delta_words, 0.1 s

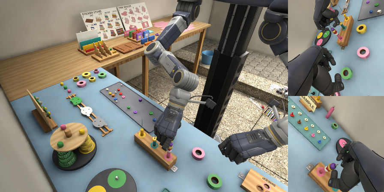R 93 517 377, -2 100 -2, -52 -3 -86, 14, tips 17 26 106, 17 68 108, 7 43 74, -10 41 65, -21 38 58. L 297 501 318, -3 100 1, 99 3 -11, 13, tips 18 -27 107, 17 -67 108, 7 -44 74, -10 -40 66, -21 -39 59. Base. Camera 1444, 0 62 79, 100 0 0

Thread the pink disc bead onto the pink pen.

R right 1 up 26 tipaway 0 open 1t500500500i500500500m500500500r500499501l500501501 L right 0 tipaway 0 open 1t500500501i500500500m500500500r500500500l500500500 B500500500
